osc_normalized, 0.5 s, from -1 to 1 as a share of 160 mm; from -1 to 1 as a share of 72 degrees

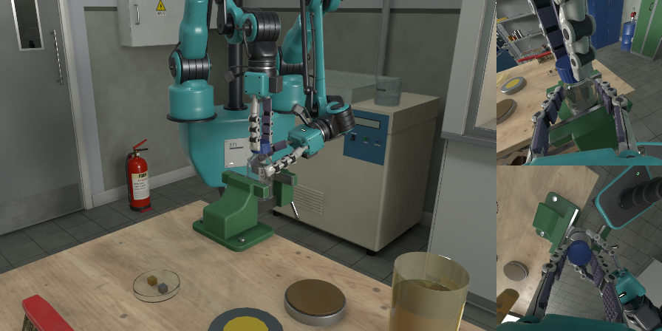R 530 -138 210, 1 0 -100, -63 77 0, 43. L 529 -131 145, 14 -93 -34, -99 -14 0, 64. Camera 1457 -537 505, -88 35 -34, 37 93 1

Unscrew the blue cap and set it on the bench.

[0.000, -0.001, 0.006, -0.006, 0.001, 0.617, 0.42, 0.000, 0.000, 0.000, 0.000, 0.000, 0.000, 0.07]
